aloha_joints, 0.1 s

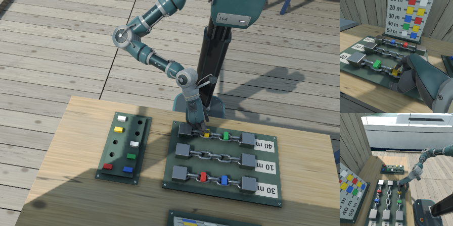R joints 35 49 -63 121 23 -50 83, 474 -24 66, 5 51 -86, 100 0 6, 27, tips 15 17 124, 17 74 125, 7 44 74, -10 41 66, -22 39 59. Torso joints 763. Base. Camera 1002 -149 986, -52 -3 -85, -14 99 5
[0.602, 0.858, -1.095, 2.108, 0.394, -0.872, 1.446, 0.28, 0.015, 0.017, 0.124, 0.017, 0.074, 0.125, 0.007, 0.044, 0.074, -0.010, 0.041, 0.066, -0.022, 0.039, 0.059, 0.763, 0.000, 0.000, 0.000]

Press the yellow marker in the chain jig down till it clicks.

[0.603, 0.842, -1.118, 2.073, 0.427, -0.880, 1.430, 0.31, 0.015, 0.016, 0.124, 0.013, 0.080, 0.127, 0.007, 0.044, 0.074, -0.010, 0.041, 0.065, -0.021, 0.039, 0.059, 0.761, 0.000, 0.000, 0.000]
